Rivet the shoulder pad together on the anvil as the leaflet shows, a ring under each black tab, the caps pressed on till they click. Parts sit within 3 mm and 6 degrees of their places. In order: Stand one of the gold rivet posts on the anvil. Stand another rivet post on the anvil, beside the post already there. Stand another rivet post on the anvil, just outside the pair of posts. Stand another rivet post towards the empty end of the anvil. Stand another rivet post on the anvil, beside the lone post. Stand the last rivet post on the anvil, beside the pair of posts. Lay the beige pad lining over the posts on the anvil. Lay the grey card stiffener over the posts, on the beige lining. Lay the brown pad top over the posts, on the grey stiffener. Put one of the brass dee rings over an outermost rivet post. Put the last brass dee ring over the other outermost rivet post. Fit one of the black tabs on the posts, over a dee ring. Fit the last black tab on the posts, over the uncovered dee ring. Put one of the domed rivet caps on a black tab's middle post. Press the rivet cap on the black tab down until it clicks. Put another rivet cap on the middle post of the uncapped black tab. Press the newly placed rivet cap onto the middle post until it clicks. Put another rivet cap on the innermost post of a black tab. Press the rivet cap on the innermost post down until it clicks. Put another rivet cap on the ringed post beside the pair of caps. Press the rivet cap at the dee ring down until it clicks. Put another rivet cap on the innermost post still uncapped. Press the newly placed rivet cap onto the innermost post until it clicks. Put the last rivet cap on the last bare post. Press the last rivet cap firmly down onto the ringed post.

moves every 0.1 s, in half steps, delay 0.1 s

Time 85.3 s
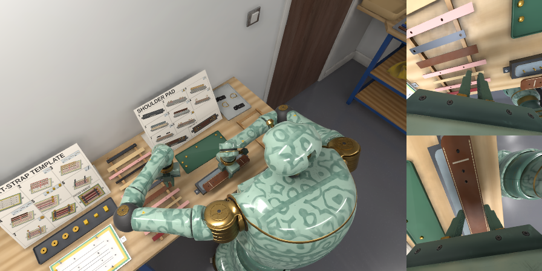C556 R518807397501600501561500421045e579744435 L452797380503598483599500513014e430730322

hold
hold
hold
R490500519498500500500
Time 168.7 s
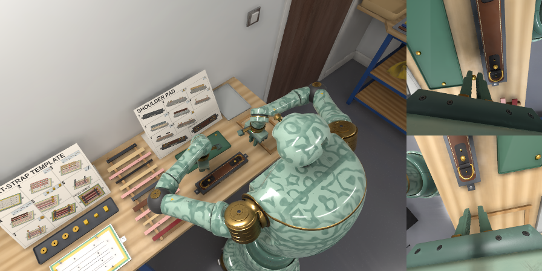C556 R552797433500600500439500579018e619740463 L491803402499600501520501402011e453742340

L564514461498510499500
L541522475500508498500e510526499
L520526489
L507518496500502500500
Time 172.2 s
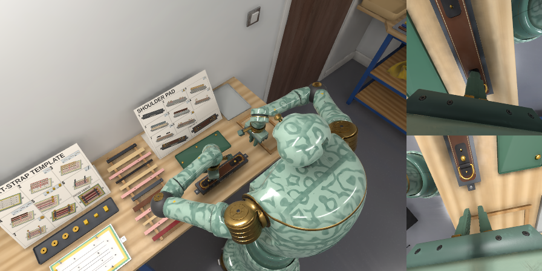C556 R552797433499600500439500579018e619740463 L500810395500600500513500401000e455748339

hold
L500518498
hold
L500516498
L500510498
L500500498
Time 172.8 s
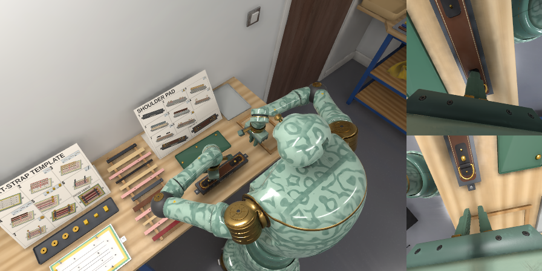C556 R552797433499600500439500579018e619740463 L500810395500600500513500401000e455748339

L501492498
L500482500500500500518
L491472506501498498500
L479470514501494496500
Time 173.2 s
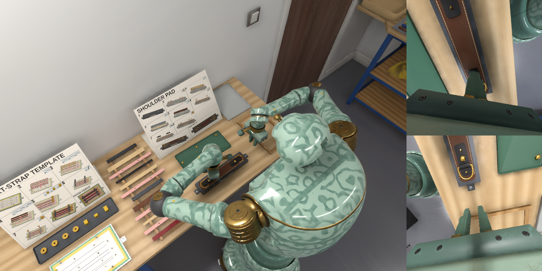C556 R552797433499600500439500579018e619740463 L500807395500600500513500401017e454746339

L458478529501486489500
L436488547504478483500
L418494560507470478500
L408496567510468475500
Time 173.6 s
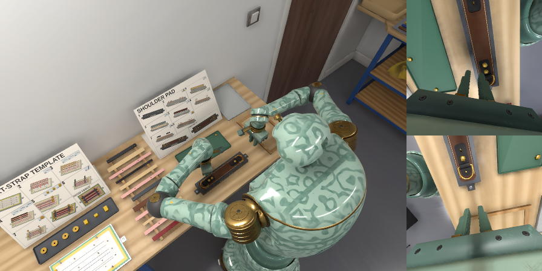C556 R552797433499600500439500579018e619740463 L489804402510599502526500403018e452744336

L404498568510466475500
L411504564511468477500
L427516555512472481500
L447528542513476484500
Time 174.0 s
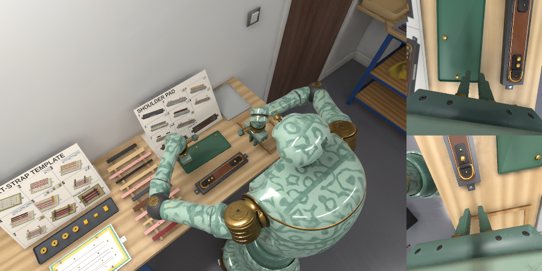C556 R552797433499600500439500579018e619740463 L472804414524596511545499411018e453745336

L471534524510482489500
L492534508507490494500
L500522502
hold
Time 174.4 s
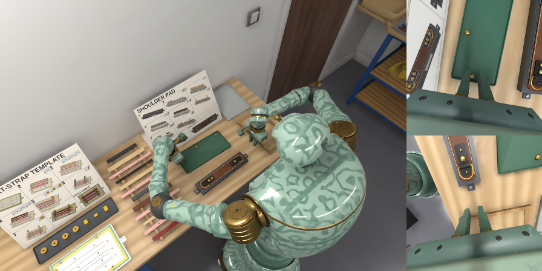C556 R552797433500600500439500579018e619740463 L465811420531593521556500417018e455750337

L502500500
hold
hold
hold
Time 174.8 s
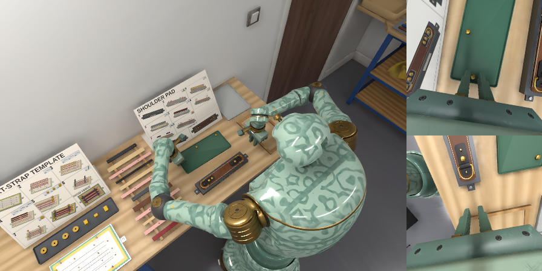C556 R552797433500600500439500579018e619740463 L465811420531593522557500418018e455750337

L500516498
L500530498
L500526498500498500500
L500512500
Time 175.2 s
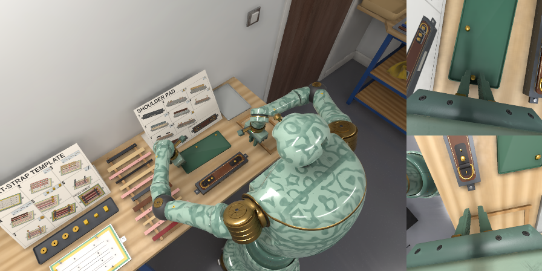C556 R552797433500600500439500579018e619740463 L464815420531593521557500418018e456751338

hold
hold
L500500498500500500497
L500500498500500500496
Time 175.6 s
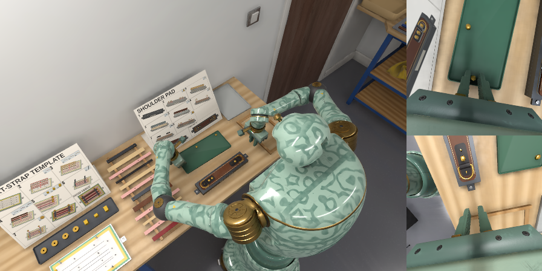C556 R552797433500600500439500579018e619740463 L464816420531593522557500418015e457752338

hold
L502498500500500500497
hold
L500498500500500500497
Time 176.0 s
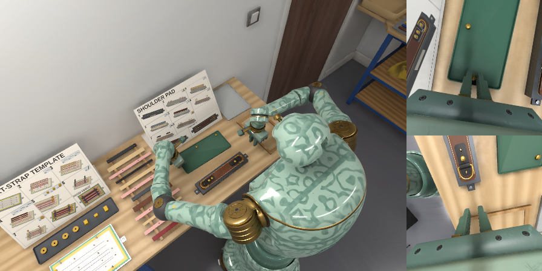C556 R552797433500600500439500579018e619740463 L464816420531593522557500418011e457752337

hold
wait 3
L502490500500500500494
L502480500500502500494
L500470500500502500495
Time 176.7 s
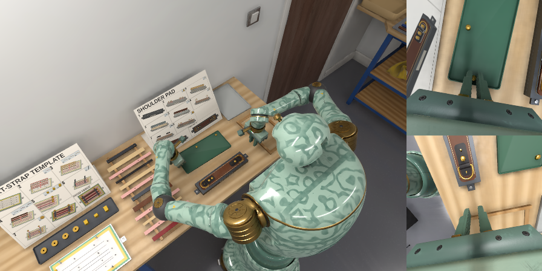C556 R552797433500600500439500579018e619740463 L465815420531593522557500418011e457752337

L501462498
L511454487498498500500
L526450471
L545462449500498500500
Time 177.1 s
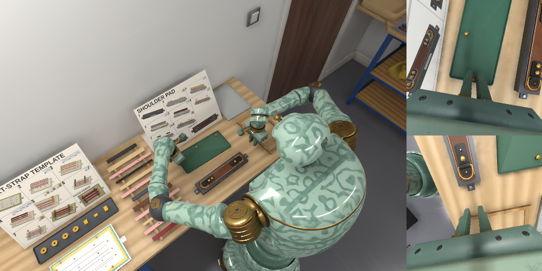C556 R552797433500600500439500579018e619740463 L466807418530593521557500418011e454748336

L561478433500496498500
L573492422
L575498421500498498500
L570500427500498498500
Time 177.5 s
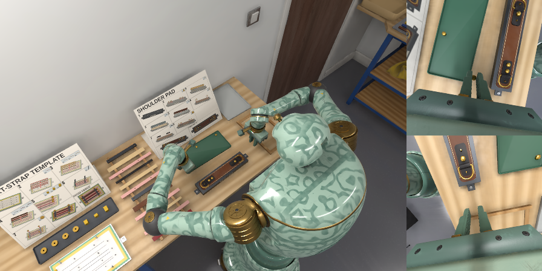C556 R552797433500600500439500579018e619740463 L481802403529593523560501420011e450746319

L563502432
L554508443498498499500
L543516456
L525522475
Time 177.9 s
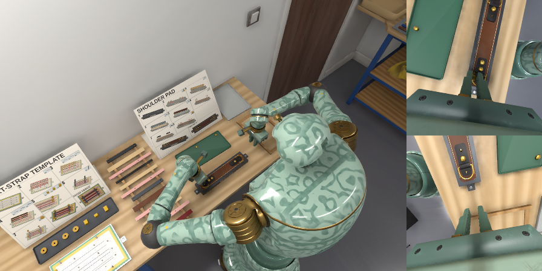C556 R552797433499600500439500579018e619740463 L491803392529593523561500421011e450746312

L510524489
L503516495
L501506498
hold
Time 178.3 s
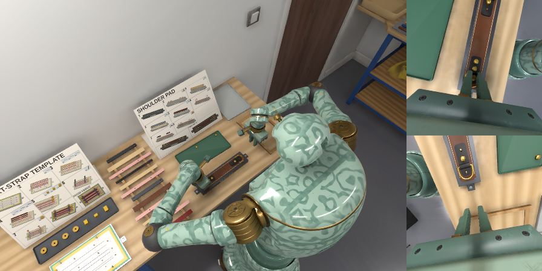C556 R552797433500600500439500579018e619740463 L493807389530593522561500421011e451749310

hold
L493506496502498500500
L487514491
L490512492
